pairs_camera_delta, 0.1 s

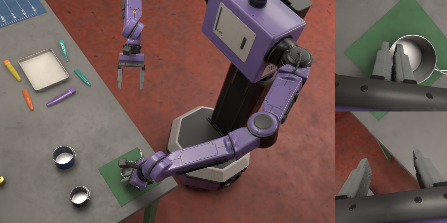R -141 -99 1359, -6 98 17, -100 -4 -9, 70. L -141 237 1239, -56 33 76, 30 -78 55, 10. Camera 1214, 9 -55 -83

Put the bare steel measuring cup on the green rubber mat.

R: position x=+0 y=+0 z=+0 | L: position x=+0 y=+4 z=+5 rotation rx=+0.0 ry=-0.1 rz=-0.1 grip=-10
